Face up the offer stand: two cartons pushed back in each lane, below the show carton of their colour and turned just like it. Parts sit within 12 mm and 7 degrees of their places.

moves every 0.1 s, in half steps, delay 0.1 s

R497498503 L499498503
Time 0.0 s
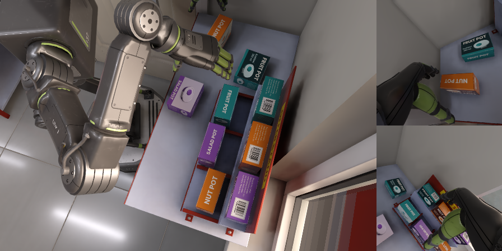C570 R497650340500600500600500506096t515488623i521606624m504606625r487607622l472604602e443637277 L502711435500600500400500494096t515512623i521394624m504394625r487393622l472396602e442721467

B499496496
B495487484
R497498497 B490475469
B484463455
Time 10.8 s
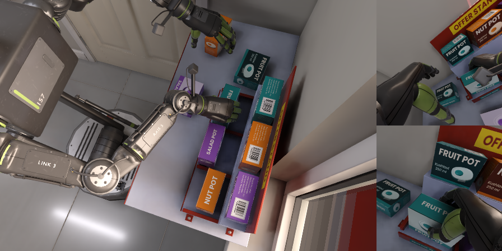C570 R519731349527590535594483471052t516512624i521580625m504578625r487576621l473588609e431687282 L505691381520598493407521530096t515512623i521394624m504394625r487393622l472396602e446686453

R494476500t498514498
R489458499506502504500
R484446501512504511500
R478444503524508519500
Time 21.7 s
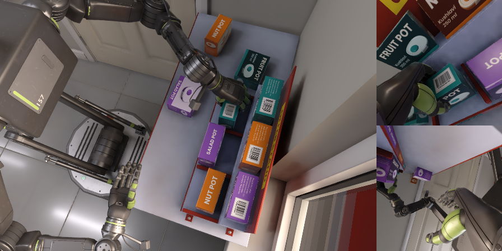C570 R448715287538444574486576564080t515499624i521593625m504594625r488595622l473592608e356717241 L522733350508600502405507529051t515488625i521422625m504421625r488421622l473416609e457700422

Lt500505500i500495500m500495500r500494500l500494500
Lt500507500i500490500m500492500r500492500l500496500
Lt500504500i500493500l501499500
Lm500496500l500499500
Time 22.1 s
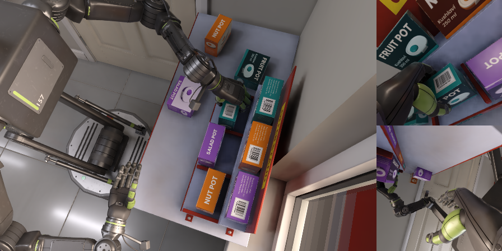C570 R448715287538444574486576564080t515499624i521593625m504594625r488595622l473592608e356717241 L522733350508600502405507529062t515493625i521416625m504416625r488415622l472411609e457700422

L498498501499500498500
L494488502496502489500t500499500
L491478505492502475500t500501500r500501500l500501500
L487470506484502459500t500496500i500502500m500501500
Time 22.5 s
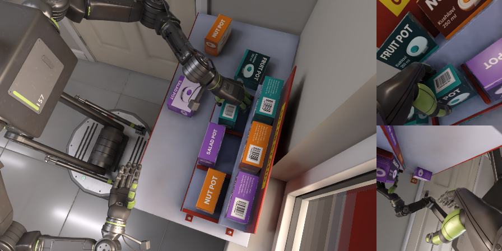C570 R448716287538444574486576564080t515499624i521593625m504594625r488595622l473592608e356717241 L522732350512599501405511530068t515495625i521412625m504412625r487412622l472410609e457700423

L484472508479502446500i500504500m500503500r500503500l500503500
L479486512478504440500t500498500i500502500m500501500
L479502512478504440500t500493500i500504500m500503500r500506500l500505500
L484510508479504446500t500488499i500506500m500504499r500503500l500502500
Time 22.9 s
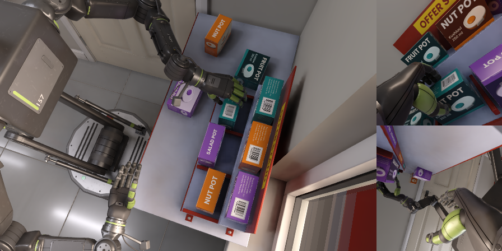C570 R448715287538444574486576564080t515499624i521593625m504594625r488595622l473592608e356717241 L521727351542590490414543528063t515492625i521414625m504414625r488413622l473412609e447707433

L492512503483504455500t500486499i500508500m500505500e445546506
L511508496490502472500t500500499i500501500m500501500r500505500l500504500e476526491
L530506490495502487500t500507500i500498500m500500501r500500499l499500500
L536500488t500510500m500499500r500499500l500499500
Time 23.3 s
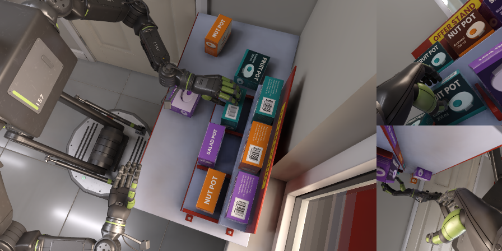C570 R448715287538444574486576564080t515499624i521593625m504594625r488595622l473592608e356717241 L521728351572565477438576521046t515481624i521421625m504418625r488418622l473416609e436717435

L533498491t500507500r500497500
L516494497
L494488502t500503500i500498500m500499500r500499500l500499500
L469470502501500504500t500500501
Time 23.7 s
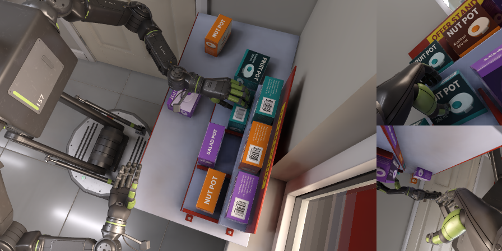C570 R448716287538444574486576564080t515499624i521593625m504594625r488595622l473592608e356717241 L527728349573564477439577521058t515491624i521418625m504417625r488417622l473415609e438717431

L450454496501500510500t500502500i500495500m500496500r500496500l500498501
L439442476503502516500t500501500r500496500e523476505
L439438457506504523500t500505500i500494500m500494500r500493500l500497500
L440436436508506529500t500505500i500495500m500495500r500494500l500495498
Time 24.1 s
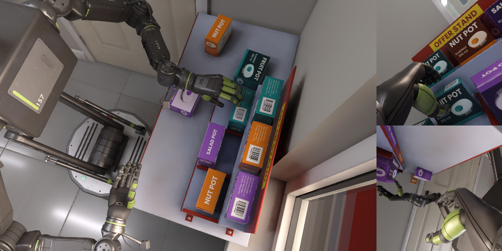C570 R448715287538444574486576564080t515499624i521593625m504594625r488595622l473592608e356717241 L518720347568569477434572522064t515493624i521414625m504414625r487414622l472412610e440714434

L443440420509506533500t500505500i500495500m500495500r500495500l500494498
L448450410506506530500t500505500i500495500m500495500r500495500l500493497e551480402
L455464405504506524500t500505500i500495500m500495500r500495500l500495498e541482397
L466478406503504516500t500505500i500496500m500495500r500495500l500497499e526488396
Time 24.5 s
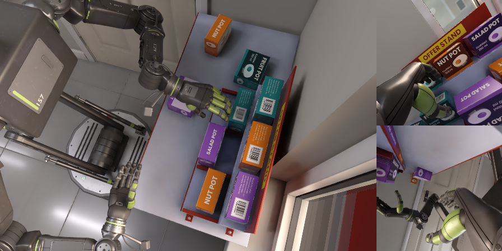C570 R448715287538444574486576564080t515499624i521593625m504594625r488595622l473592608e356717241 L505708330550584478421554529075t515498624i521408626m504408625r487407622l472406607e452709418

L473490401501504510500t500504500i500496500m500496500l499496498e512492399
L482504398497502503500i500498500e501496403
L489516394495500497500e490500408
L497528391493500492500r500499500e482502411
